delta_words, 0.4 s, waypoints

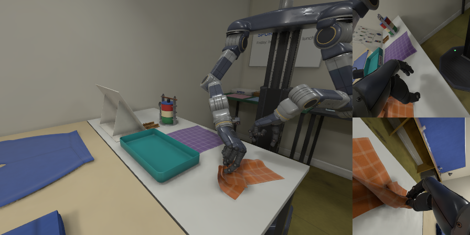R 176 338 467, -29 92 -26, 51 -8 -86, 0, tips 15 39 125, 24 49 125, 7 49 126, -10 43 56, -22 42 51. L 385 320 644, 3 100 -4, 66 -5 -75, 58, tips 15 -10 124, 24 -83 126, 6 -83 126, -10 -41 66, -21 -39 59. Base. Camera 399, 0 32 95, 100 0 0

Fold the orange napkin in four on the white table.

R left 6 down 18 near 31 tipaway 0t507548470i493479489m496476483r500500500l500500500 L right 11 near 30 tipaway 2 tipleft 1 open 1t500500500i500500500m500500500r500500499l500500500 B500500500
